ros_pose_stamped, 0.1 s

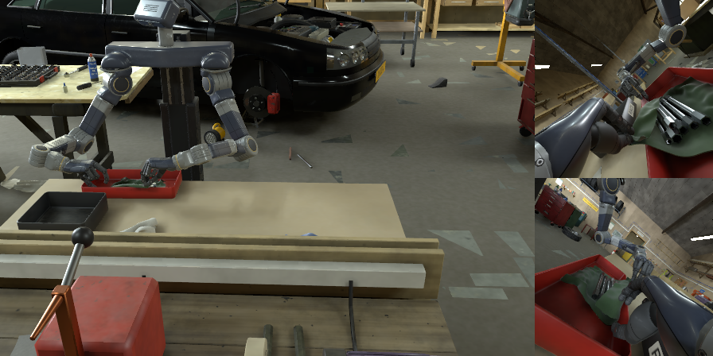R 441 -210 877, -2 50 -86, -5 86 50, 40, tips 15 19 125, 24 74 126, 6 75 125, -10 40 67, -21 39 59. L 480 -18 901, 21 -56 -80, 0 82 -57, 0, tips 16 -38 125, 26 -46 124, 6 -44 123, -10 -43 56, -22 -42 51. Base. Camera 2220 527 1744, -90 -5 -43, -5 100 -1
right_pose: {position: {x: 0.4414, y: -0.2098, z: 0.8766}, orientation: {x: 0.026, y: -0.965, z: -0.260, w: 0.005}}
right_gripper: {position: 0.0400}
right_thumb: {thumb_x: 0.0151, thumb_y: 0.0194, thumb_z: 0.1247}
right_index: {index_x: 0.0238, index_y: 0.0741, index_z: 0.1255}
right_middle: {middle_x: 0.0059, middle_y: 0.0747, middle_z: 0.1251}
right_ring: {ring_x: -0.0100, ring_y: 0.0402, ring_z: 0.0665}
right_little: {little_x: -0.0211, little_y: 0.0390, little_z: 0.0594}
left_pose: {position: {x: 0.4804, y: -0.0179, z: 0.9014}, orientation: {x: -0.030, y: 0.949, z: -0.297, w: 0.101}}
left_gripper: {position: 0.0000}
left_thumb: {thumb_x: 0.0157, thumb_y: -0.0375, thumb_z: 0.1254}
left_index: {index_x: 0.0256, index_y: -0.0460, index_z: 0.1242}
left_middle: {middle_x: 0.0060, middle_y: -0.0436, middle_z: 0.1234}
left_ring: {ring_x: -0.0097, ring_y: -0.0427, ring_z: 0.0560}
left_little: {little_x: -0.0219, little_y: -0.0416, little_z: 0.0511}
base: {forward: 0.0000, left: 0.0000, turn_left: 0.000}

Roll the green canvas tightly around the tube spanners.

right_gripper: {position: 0.0403}
right_thumb: {thumb_x: 0.0152, thumb_y: 0.0192, thumb_z: 0.1248}
right_index: {index_x: 0.0238, index_y: 0.0735, index_z: 0.1256}
right_middle: {middle_x: 0.0058, middle_y: 0.0748, middle_z: 0.1251}
right_ring: {ring_x: -0.0108, ring_y: 0.0403, ring_z: 0.0661}
right_little: {little_x: -0.0210, little_y: 0.0393, little_z: 0.0592}
left_pose: {position: {x: 0.4806, y: -0.0176, z: 0.9014}, orientation: {x: -0.030, y: 0.949, z: -0.297, w: 0.102}}
left_gripper: {position: 0.0005}
left_thumb: {thumb_x: 0.0177, thumb_y: -0.0666, thumb_z: 0.1126}
left_index: {index_x: 0.0192, index_y: -0.0358, index_z: 0.1191}
left_middle: {middle_x: 0.0042, middle_y: -0.0347, middle_z: 0.1174}
left_ring: {ring_x: -0.0098, ring_y: -0.0429, ring_z: 0.0559}
left_little: {little_x: -0.0216, little_y: -0.0416, little_z: 0.0511}
base: {forward: -0.0001, left: 0.0000, turn_left: 0.000}
